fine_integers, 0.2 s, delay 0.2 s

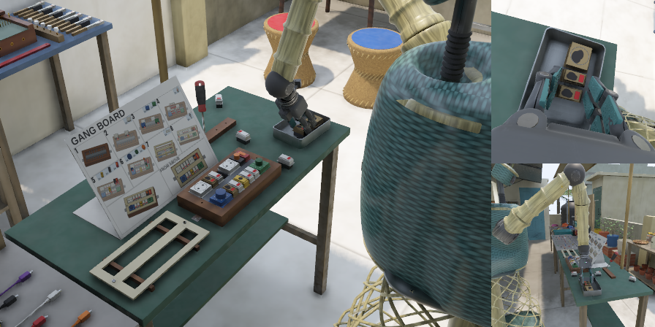R 535 -407 853, -12 -52 -85, -97 22 0, 51. Base. Camera -110 1146 1905, 39 -71 -59, -88 -47 -2
53490,-40723,85267,16595,-20846,4741,5065,0,0,0

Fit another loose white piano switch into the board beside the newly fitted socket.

53512,-40664,86014,16596,-20855,4742,5068,1,0,1
